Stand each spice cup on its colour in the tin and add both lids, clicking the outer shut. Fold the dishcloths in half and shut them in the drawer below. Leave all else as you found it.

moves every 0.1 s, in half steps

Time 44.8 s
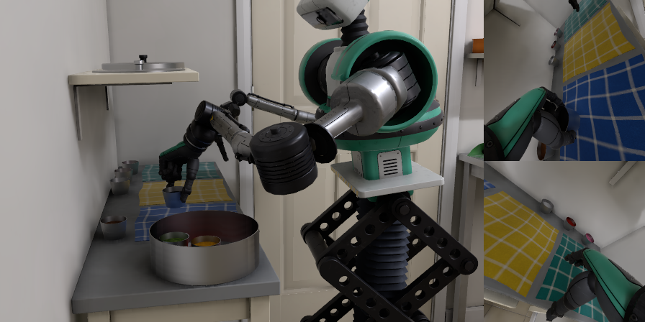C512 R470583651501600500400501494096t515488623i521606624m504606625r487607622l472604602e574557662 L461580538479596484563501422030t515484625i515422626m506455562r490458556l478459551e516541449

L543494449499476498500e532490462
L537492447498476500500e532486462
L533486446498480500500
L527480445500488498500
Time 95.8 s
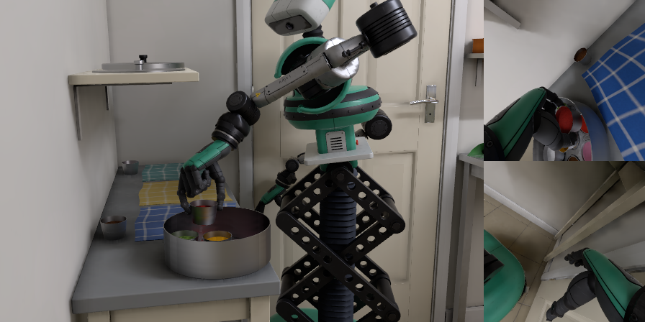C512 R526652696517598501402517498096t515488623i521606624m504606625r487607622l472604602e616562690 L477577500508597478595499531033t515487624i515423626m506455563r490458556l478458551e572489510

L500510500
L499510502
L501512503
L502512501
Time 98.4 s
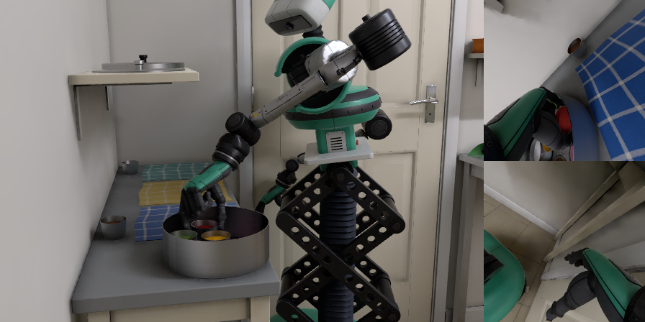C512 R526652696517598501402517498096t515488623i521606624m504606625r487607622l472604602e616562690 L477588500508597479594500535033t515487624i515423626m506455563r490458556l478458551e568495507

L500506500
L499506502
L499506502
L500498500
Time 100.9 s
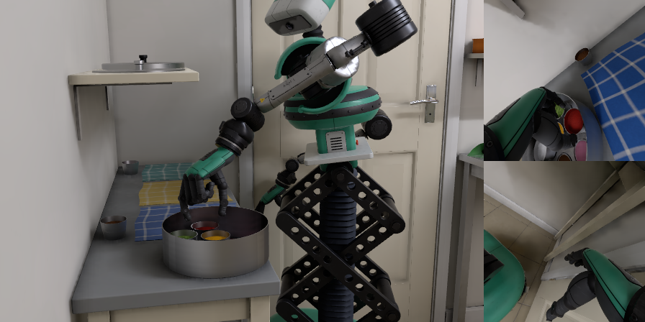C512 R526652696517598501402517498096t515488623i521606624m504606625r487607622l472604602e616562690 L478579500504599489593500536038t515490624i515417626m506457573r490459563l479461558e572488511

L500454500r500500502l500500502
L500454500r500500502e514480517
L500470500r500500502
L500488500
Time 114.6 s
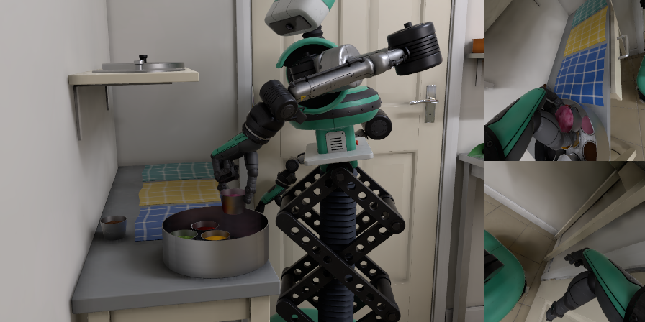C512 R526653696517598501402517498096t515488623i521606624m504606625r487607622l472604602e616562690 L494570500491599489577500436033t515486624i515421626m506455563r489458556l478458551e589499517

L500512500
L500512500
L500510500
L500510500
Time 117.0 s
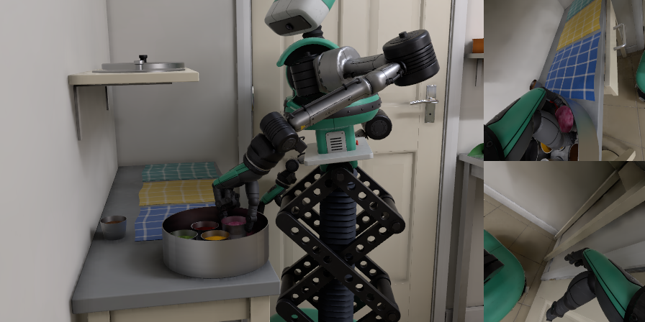C512 R526652696517598501402517498096t515488623i521606624m504606625r487607622l472604602e616562690 L494585500491599489577500436033t515486624i515421626m506455563r489458556l478458551e586504514

hold
hold
L498500499
L498504499
L499506497
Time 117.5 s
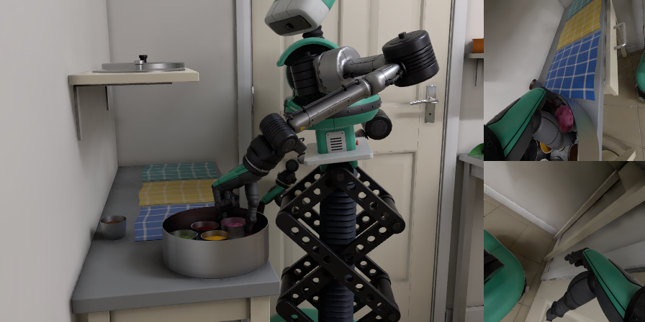C512 R526652696517598501402517498096t515488623i521606624m504606625r487607622l472604602e616562690 L494586500491599489577500436033t515486624i515421626m506455563r489458556l478458551e586504514

L499508497
L500508500
L500506500
L500504500
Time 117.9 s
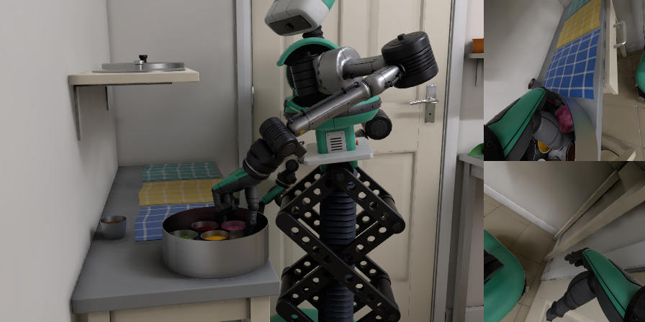C512 R526652696517598501402517498096t515488623i521606624m504606625r487607622l472604602e616562690 L494587499491599489577500436033t515486624i515421626m506455563r489458556l478458551e585505514

L500504500
L500504500
L500506500
L500500500
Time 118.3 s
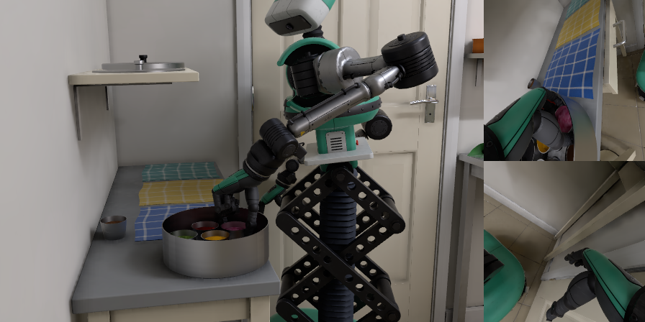C512 R526653696517598501402517498096t515488623i521606624m504606625r487607622l472604602e616562690 L494588499491599489577500436032t515486624i515421626m506455563r489458556l478458551e585505513

L500498500
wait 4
Lt500493499i500506499
Lt500499500i500501500
L501500498t500501500i500499500
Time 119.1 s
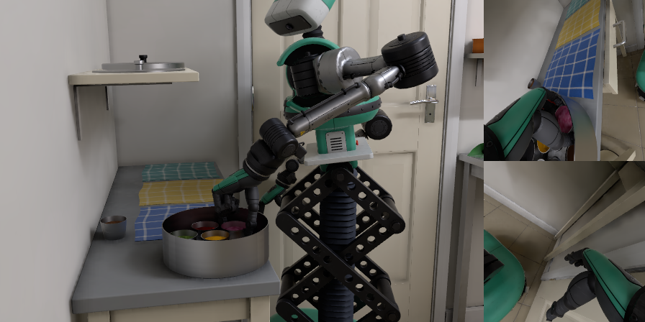C512 R526652696517598501402517498096t515488623i521606624m504606625r487607622l472604602e616562690 L494588499491599489577500436034t515486624i515420626m506455563r489458556l478458551e585505513

Lt500501500i500499500
Lt500502500i500498500
Lt500503500i500498500
Li500498500
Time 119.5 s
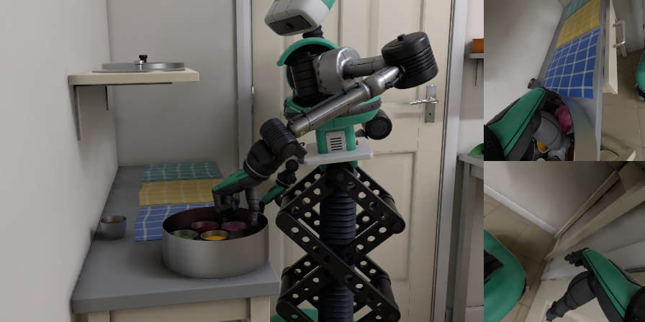C512 R526652696517598501402517498096t515488623i521606624m504606625r487607622l472604602e616562690 L494588499491599489577500436037t515488624i515418626m506455563r489458556l478458551e585505513

Lm500501502r500501502l500501501
Lm500501506r500500504l501502503
L500500500503500499500m500502507r500501503l501502506
L500500500504500497500m500501507r500501506l500501503
L501500498505500496500m500500505l500500502
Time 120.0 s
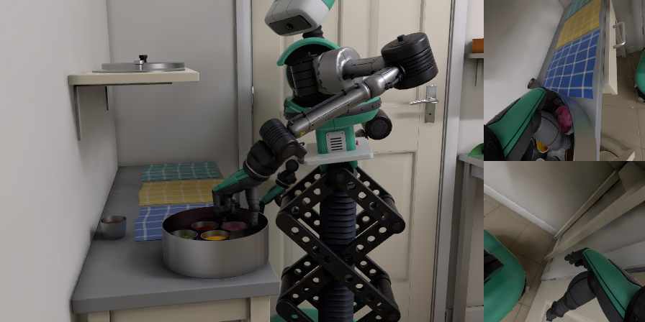C512 R526653696517598501402517498096t515488623i521606624m504606625r487607622l472604602e616562690 L494588499492599490577500436038t515490624i515417626m506457569r490459560l478460555e585505513

L499498497504500497500t500499500m500499504r500501505l500500502
L498492499r500500502
L499488502r500500502
L502484501l501500501
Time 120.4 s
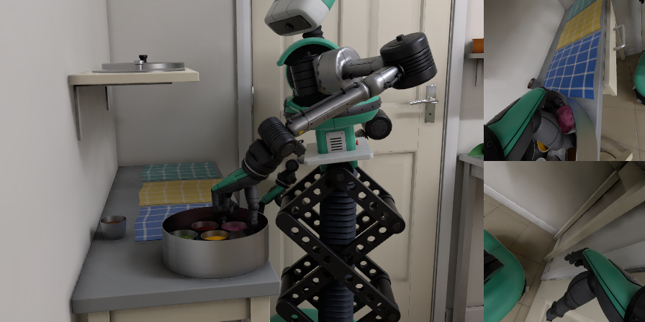C512 R526652696517598501402517498096t515488623i521606624m504606625r487607622l472604602e616562690 L494587499493599492577500436038t515489624i515417626m506457574r490460565l478460558e584505513

L500480500l501500501
L500476500
L500470500l500501501
L500464500
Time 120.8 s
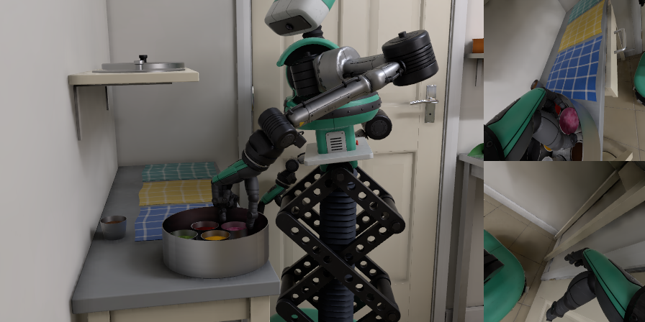C512 R526652696517598501402517498096t515488623i521606624m504606625r487607622l472604602e616562690 L494582499493599492577500436038t515489624i515417626m506456574r490460566l479460559e586503514

L498456499
L500448500
L500452500
L499472502
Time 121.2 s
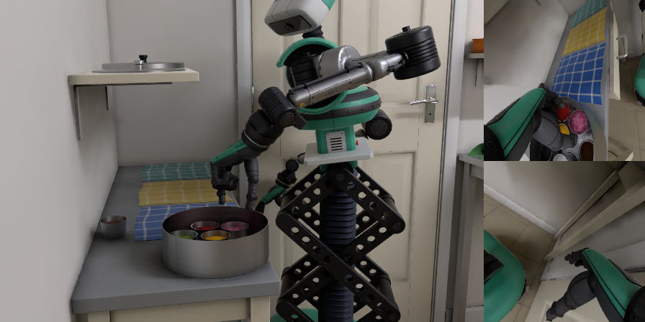C512 R526652696517598501402517498096t515488623i521606624m504606625r487607622l472604602e616562690 L494573499493599492577500436038t515489624i515417626m506456574r490460566l478461559e587501516

hold
hold
hold
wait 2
L498500503 B500501501
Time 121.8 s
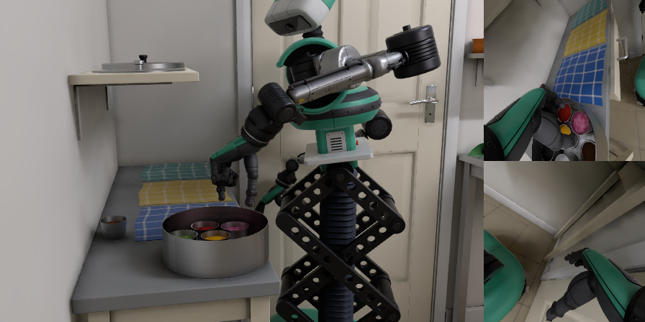C512 R526652696517598501402517498096t515488623i521606624m504606625r487607622l472604602e616562690 L494571499493599492577500436038t515489624i515417626m506456574r490460566l478461559e587501516

L494500506 B499502502
L493500508500502500500 B499503503
L493500512 B499504504
L491498516501502498500 B499506505
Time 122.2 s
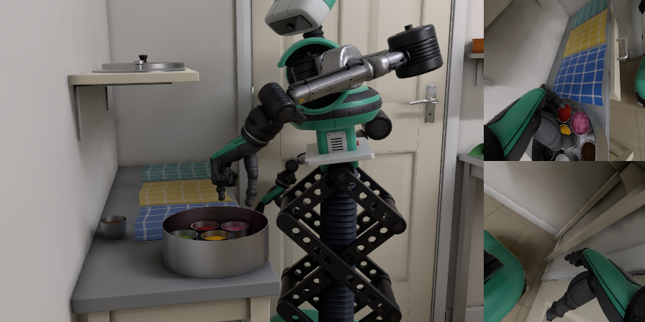C512 R526652694517598501402517497096t515488623i521606624m504606625r487607622l472604602e616562689 L494571499493599492577500436038t515489624i515417626m506456574r490460566l478461559e588500515

L486500520501502498500 B498507506
L485500522500504500500 B498508506
L485500526 B498509507
L483498529502502501500 B497510509
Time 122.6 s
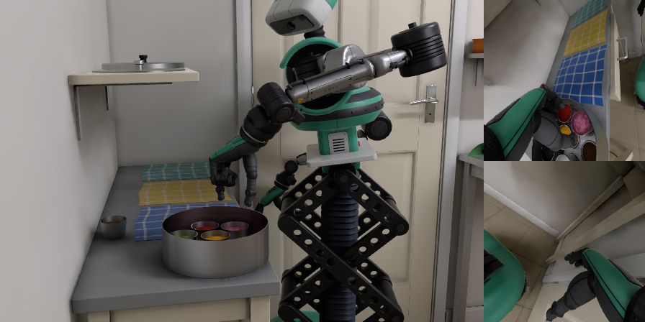C512 R525652690517598501402517495096t515488623i521606624m504606625r487607622l472604602e615562687 L494571499494599492577500436038t515489624i515417626m506456574r490460566l478461559e589500511

L479500532502504501500 B497511510
L479500534500506500500 B497512510
L478500536 B497512511
L476500539500504500500 B496513512
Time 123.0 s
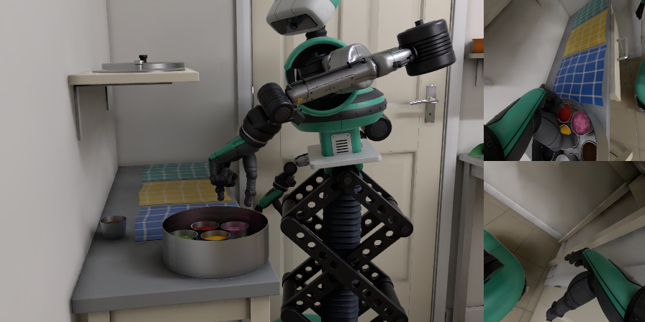C512 R523652684517598502402517492096t515488623i521606624m504606625r487607622l472604602e613562684 L494571499494600492577500436038t515489624i515417626m506456574r490460566l478461559e590499505

L476498542500506500500 B496514512
L474498543500506500500 B496515513
L472500542502504501500 B496515514
L471500546501506503500 B495516514
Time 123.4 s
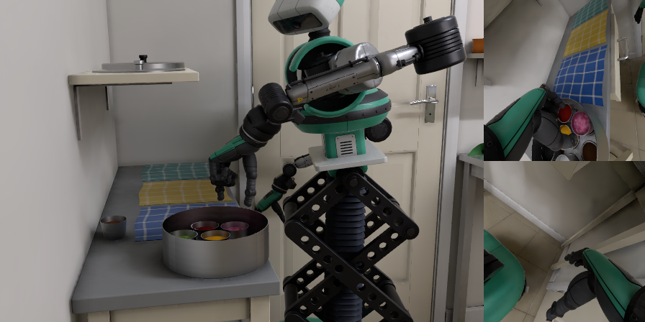C512 R522652677517598502402517489096t515488623i521606624m504606625r487607622l472604602e612562679 L494571499494600492577500436038t515489624i515417626m506456574r490460566l478461559e592498497

L471500548499506502500 B495516514
L471500548500506500500 B495517514
L470500548500506500500 B496517515
L469500549500506500500 B496517515
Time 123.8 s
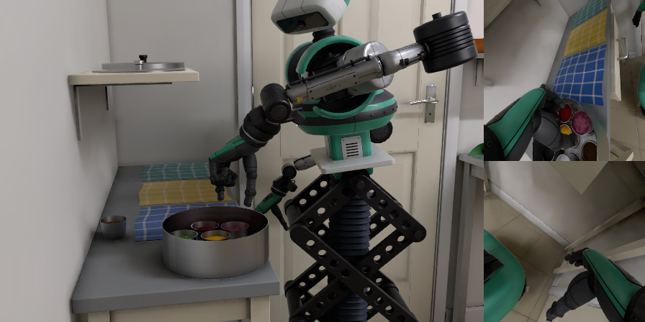C512 R521652666517598503403517484096t515488623i521606624m504606625r487607622l472604602e611562674 L494571499494599492577500436038t515489624i515417626m506456574r490460566l478461559e592497487

L470500550502506501500 B496517515
L469498549502506501500 B495517514
L471498549500506500500 B495517514
L471498549500506500500 B495516515
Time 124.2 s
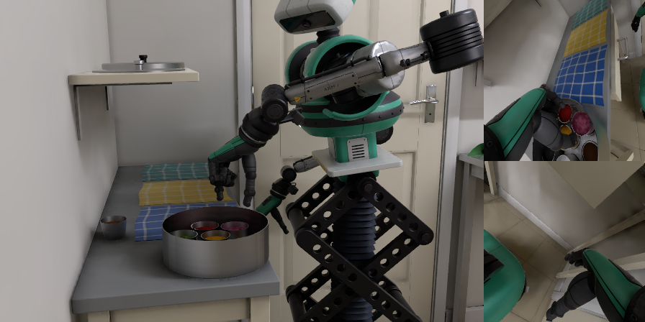C512 R520652657517598504404517480096t515488623i521606624m504606625r487607622l472604602e610562668 L494571499494600492577500436038t515489624i515417626m506456574r490460566l478461559e592497477

L470500548500506500500 B495516515
L470500548 B496516514
L472498547500504503500 B496516513
L473500543500506503500 B496515513
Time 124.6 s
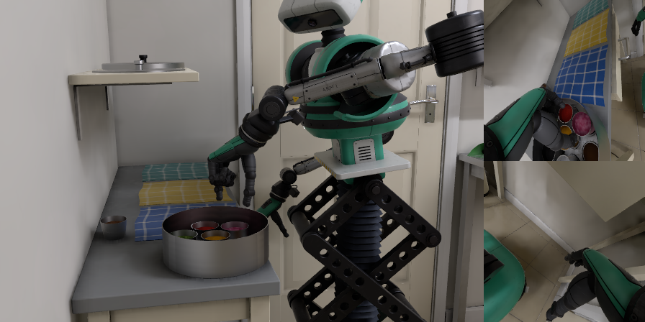C512 R520653650517598505404517476096t515488623i521606624m504606625r487607622l472604602e609562663 L493571499494599492577500436038t515489624i515417626m506456574r490460566l478461559e591498467

L475500542500506500500 B496515513
L476500541500506500500 B496514512
L476498538 B496513512
L478500534500504500500 B497512511
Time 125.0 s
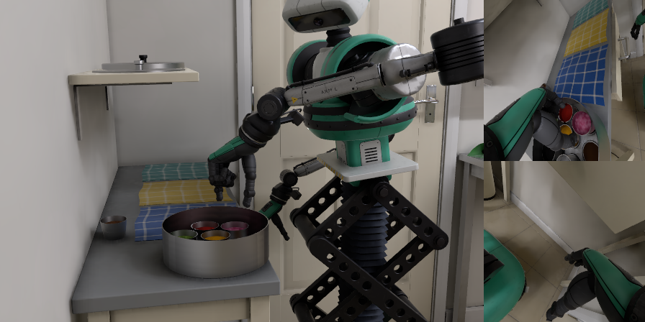C512 R520652641517598505405517472096t515488623i521606624m504606625r487607622l472604602e608562659 L493571499494599492577500436038t515489624i515417626m506456574r490460566l478461559e590501459

L481498534500504500500 B497511510
L480500531500504500500 B497510509
L483500528 B497510508
L486498525500502500500 B498509507
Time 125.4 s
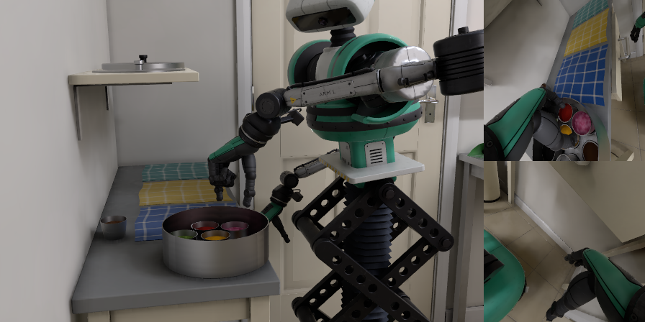C512 R520653635516598506406517470096t515488623i521606624m504606625r487607622l472604602e608562655 L493571499494599492577500436038t515489624i515417626m506456574r490460566l478461559e589505452

L487498521501504501500 B498507506
L488500517 B498506506
L491500517 B499505505
L493500513 B499504503
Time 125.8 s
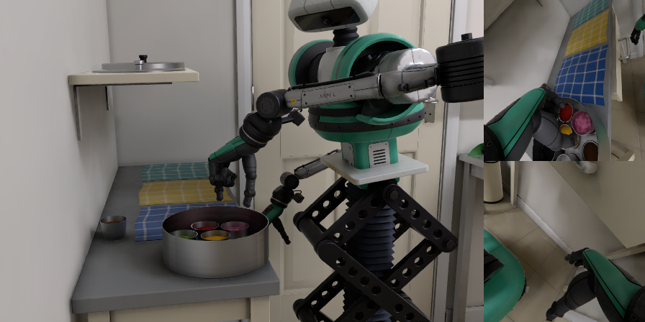C512 R520652632516598506407517469096t515488623i521606624m504606625r487607622l472604602e607562653 L494571499493599492577500436038t515489624i515417626m506456574r490460566l478461559e588508449

L494500508500502500500 B499503502
hold
hold
hold
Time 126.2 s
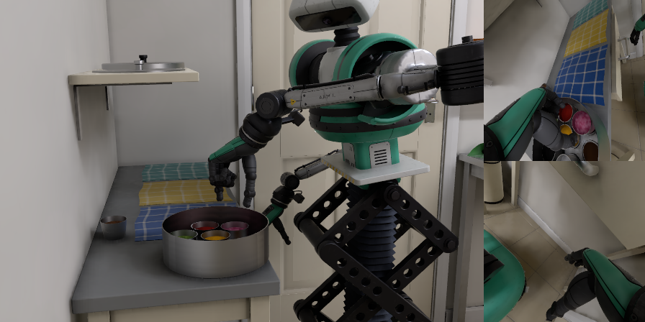C512 R520652631516598506407517468096t515488623i521606624m504606625r487607622l472604602e608562653 L494571498493599493577500436038t515489624i515417626m506456574r490460566l478461559e588509448

E499500
E484498
E458494
E432490
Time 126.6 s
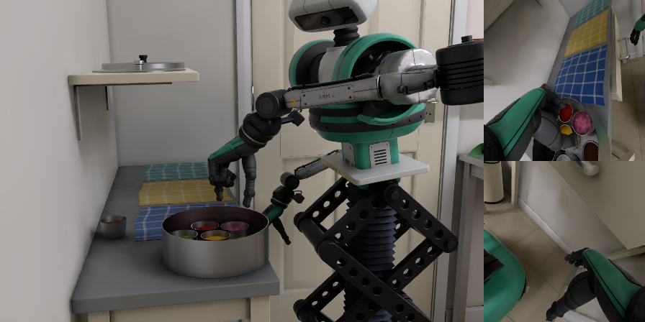C512 R520652631516598506407517468096t515488623i521606624m504606625r487607622l472604602e608562653 L493571499493599493577500436038t515489624i515417626m506456574r490460566l478461559e588509448

E423488
E438491
hold
hold
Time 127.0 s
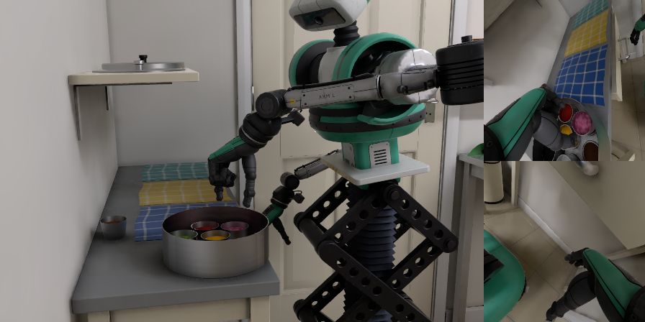C512 R520653632516598506407517468096t515488623i521606624m504606625r487607622l472604602e608562653 L493571499493599493577500436038t515489624i515417626m506456574r490460566l478461559e588509448

hold
hold
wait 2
L498500504t500501500i500499500
L494500517500502500500t500507500i500493500
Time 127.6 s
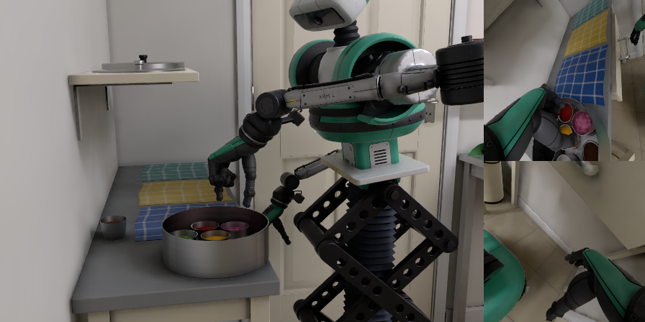C512 R520652631516598506407517468096t515488623i521606624m504606625r487607622l472604602e608562653 L493571499493599493577500436038t515489624i515417626m506456574r490460566l478461559e587509448

L486500536497504501500t500511500i500489500
L475500559496508503500
L465500574496510503500
L458502582496512503500
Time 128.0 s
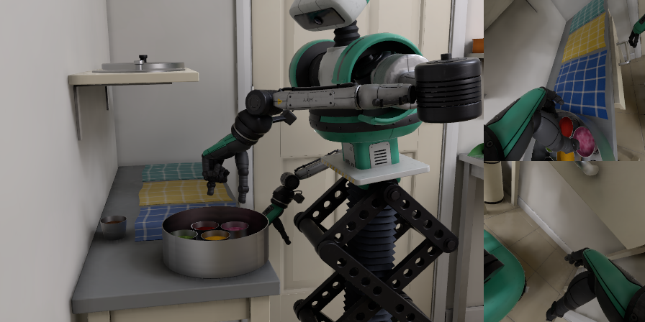C512 R520652631516598506407517468096t515488623i521606624m504606625r487607622l472604602e608562653 L490571508492599491574500433053t515499625i515406626m506456574r490460566l478461559e576517446

L457504584496512503500
L455512585498514504500
L453518584498514504500
L451524565499516502500
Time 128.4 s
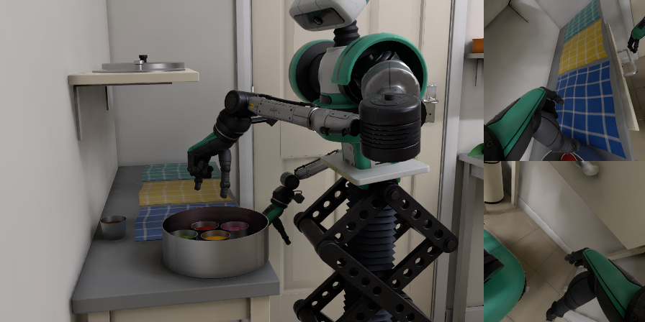C512 R520652631516598506407517468096t515488623i521606624m504606625r487607622l472604602e608562653 L479574527489599490566500425054t515500624i515406626m506456574r490460566l478461559e555531451

L449528539499520502500e442530526
L449530512499526502500
L447530493500530504500
L446530484501532503500
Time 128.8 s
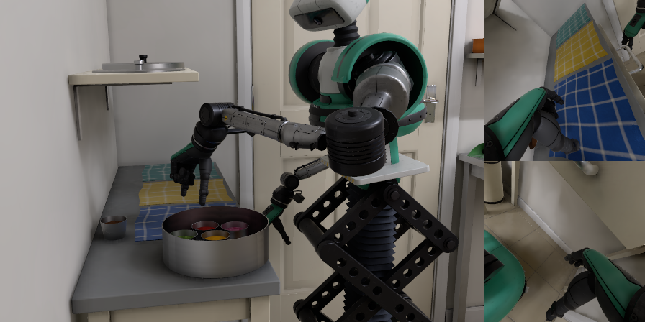C512 R520652632516598506407517468096t515488623i521606624m504606625r487607622l472604602e608562653 L468580532486599491552500414054t515500624i515406626m506456574r490460566l478461559e545537456

L443530480499532502500
L443526475499528502500
L443522471499522502500
L444516465499518502500
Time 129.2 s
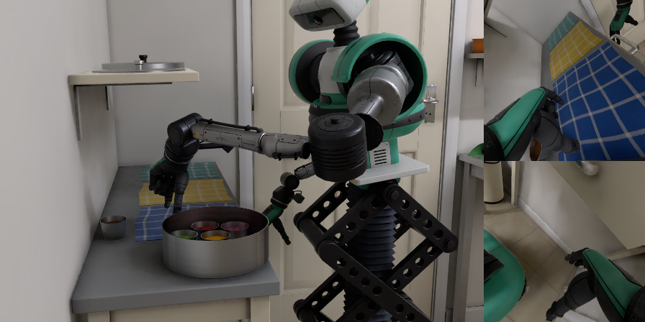C512 R520653632516598506407517468096t515488623i521606624m504606625r487607622l472604602e608562653 L456585527484599494534500406054t515500624i515406626m506456574r490460566l478461559e539540460

L446514461500516500500
L447512464500514500500
L446510470500514500500
L448504478
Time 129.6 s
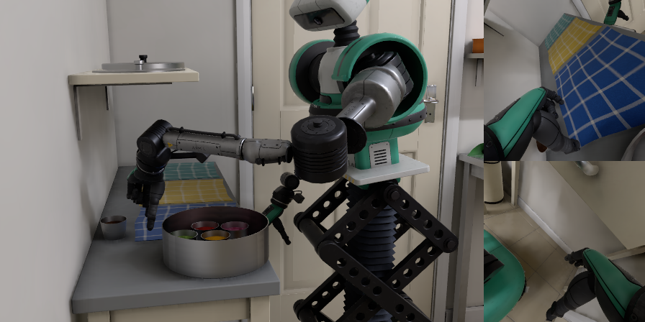C512 R520652631516598506407517468096t515488623i521606624m504606625r487607622l472604602e608562653 L444588520484599496523500403054t515500624i515406626m506456574r490460566l478461559e531541466

L449502485
L451502491499500502500
L454500493
L464500495
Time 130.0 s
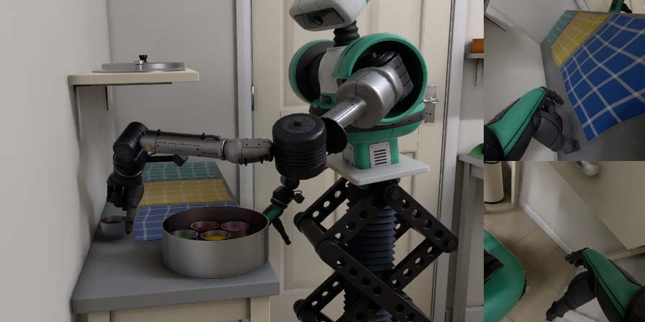C512 R520652632516598506407517468096t515488623i521606624m504606625r487607622l472604602e608562653 L434588517484599497522500402054t515500624i515406626m506456574r490460566l478461559e524541473

L475500496
L487500498
hold
hold
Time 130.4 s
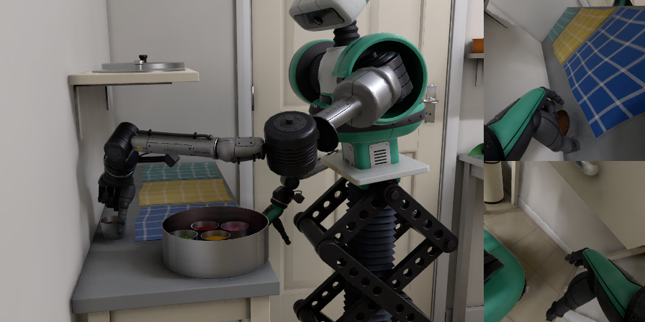C512 R520653631516598506407517468096t515488623i521606624m504606625r487607622l472604602e608562653 L430588517483599497522500402054t515500624i515406626m506456574r490460566l478461559e521540476

L495498497t500498500i500502500
L488500496t500496500i500504500
L486500497t500496500
L488498496497500501500t500496500i500504500
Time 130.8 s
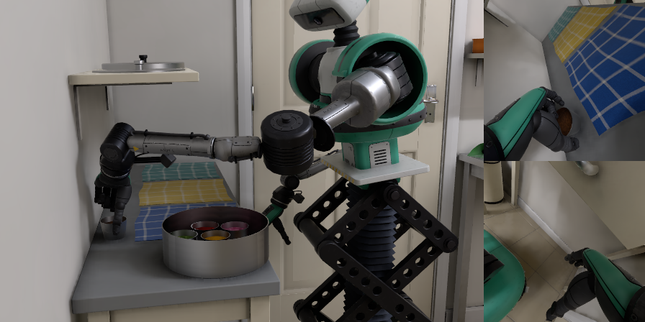C512 R520653632516598506407517468096t515488623i521606624m504606625r487607622l472604602e608562653 L428589516483599496522500402049t515497624i515410626m506456574r490460566l478461559e520540477

L492498498t500496500i500504500
Lt500496500i500504500
Lt500496500i500504500
Lt500496500i500504500
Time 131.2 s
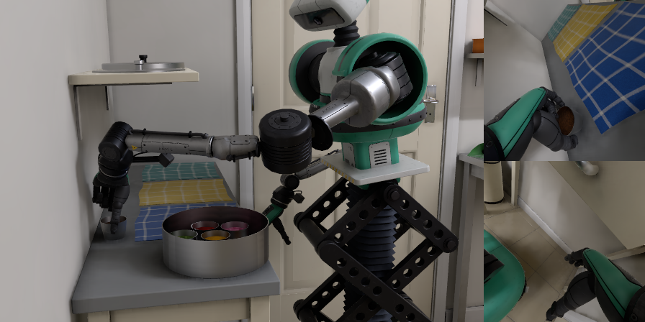C512 R520653632516598506407517468096t515488623i521606624m504606625r487607622l472604602e608562653 L427588516483598495522499402041t515492624i515415626m506456574r490460566l478461559e519540478

Lt500496500i500504500
Lt500496500i500504500
Li500504500
Lt500496500i500504500
Li500505500
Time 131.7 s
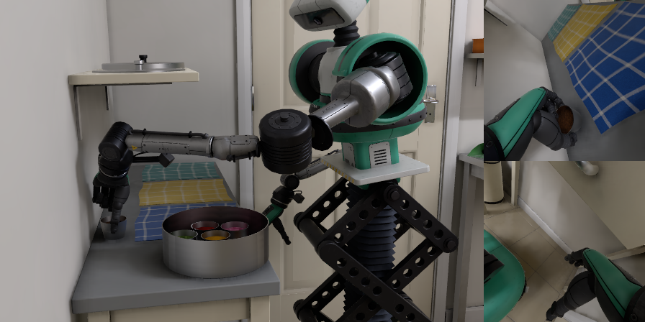C512 R520653632516598506407517468096t515488623i521606624m504606625r487607622l472604602e608562653 L427588516483598495522499402035t515488625i515420626m506456574r490460566l478461559e519540478

Lt500498500i500503500
Lt500494499i500506499m500500498r500500498l501500499
Lt501490499i501509499m500500497r500500497l501499497
Lm500500497
Lt501489499i501511499m500500497r500500497l501499497
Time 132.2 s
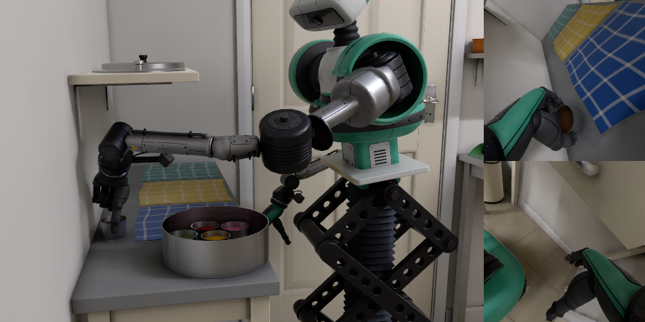C512 R520653632516598506407517468096t515488623i521606624m504606625r487607622l472604602e608562653 L427588516483598495522499402033t515487624i515421625m506456572r490460564l479460557e519540478

Lt500489499m500500497r500500497
Lm500500497l500500498
L500498500m500500497r500500497l500500498
L504492500e502492492
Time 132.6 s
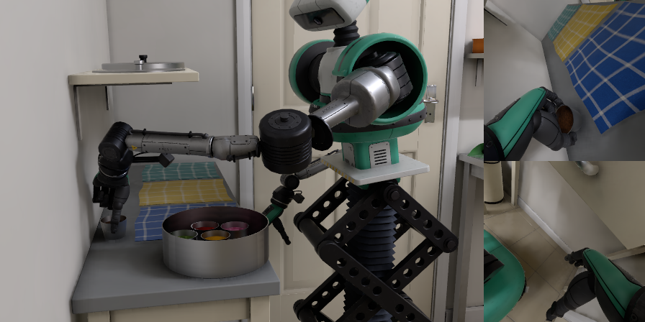C512 R520653632516598506407517468096t515488623i521606624m504606625r487607622l472604602e608562653 L427588516483598495522499402033t515487624i515422625m506456567r490460560l479460554e519540478

L509486500m500500497r500499497l500499498
L516482499502500501500
L524480501m500500497r500499498l500499498
L530480495503504499500
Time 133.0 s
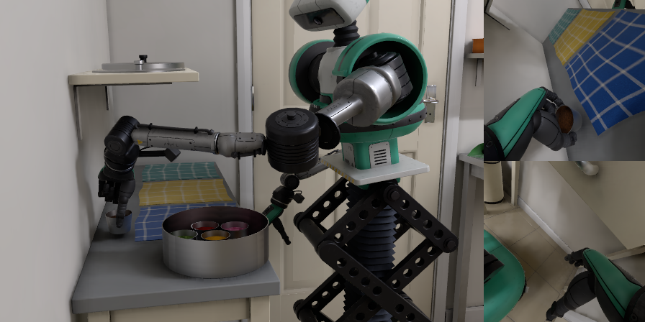C512 R520653631516598506407517468096t515488623i521606624m504606625r487607622l472604602e608562653 L431585516482598496522500402033t515487624i515422625m506456564r490459557l478459552e522539474

L533484488501508498500
L535488475501510498500m500499499r500499499
L538488465500510500500
L537488458500510500500
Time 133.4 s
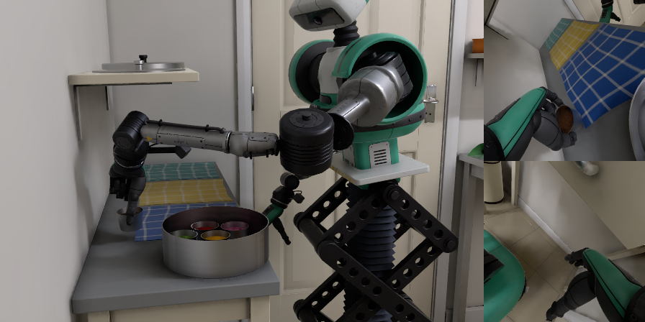C512 R520653632516598506407517468096t515488623i521606624m504606625r487607622l472604602e608562653 L438582511482598497516500401033t515487624i515422625m506455563r490458556l478459551e527538468

L535488457501512498500r500499499
L528484458501512498500
L521478463500514500500
L515470467500516500500
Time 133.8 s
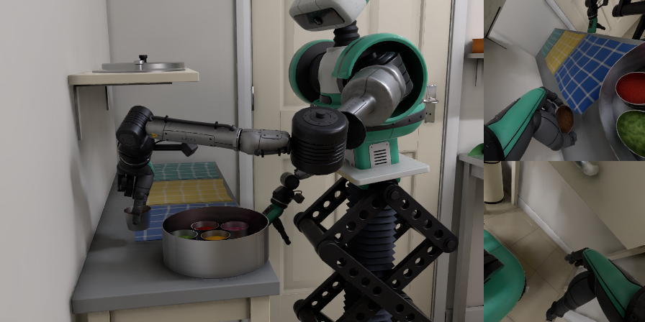C512 R520653631516598506407517468096t515488623i521606624m504606625r487607622l472604602e608562653 L444578502482598500505501400033t515487624i515422625m506455563r490457556l478459551e532537464

L511464465501516498500
L513460466501516498500
L516462468498516499500e499476493
L525464468498512499500
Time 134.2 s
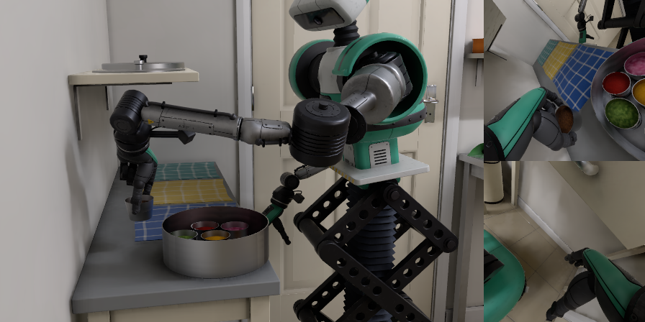C512 R520652632516598506407517468096t515488623i521606624m504606625r487607622l472604602e608562653 L447571495482598501493500400033t515487624i515422625m506455563r490457556l478459551e532533462

L539468468
L558474469
L571478471
L574484477
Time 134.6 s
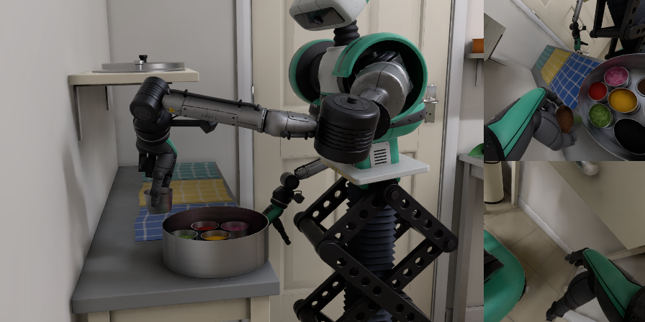C512 R520653631516598506407517468096t515488623i521606624m504606625r487607622l472604602e607562653 L460565488482598501492500400033t515487624i515422625m506455563r490457556l478459551e542531456

L572490483
L572498487
L573500488
L573502490
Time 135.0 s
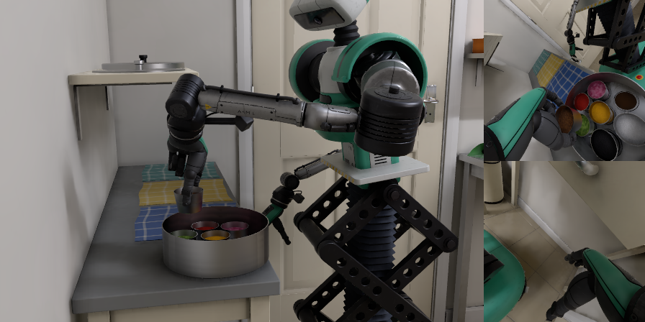C512 R520653631516598506407517468096t515488623i521606624m504606625r487607622l472604602e607562653 L475565486482598501492500400033t515487624i515422625m506455563r490457556l478459551e557527449

L572502492
L571504493
L568502494
L562502498
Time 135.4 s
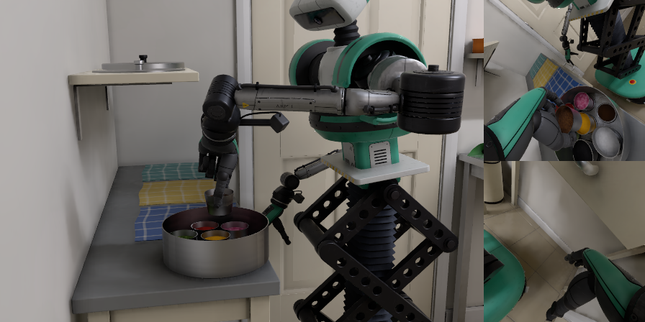C512 R520652631516598506407517468096t515488623i521606624m504606625r487607622l472604602e607562653 L490566484482598501492499400033t515487624i515422625m506455563r490457556l478459551e572519446

L558504500
L553508502
L547508501
L535508502
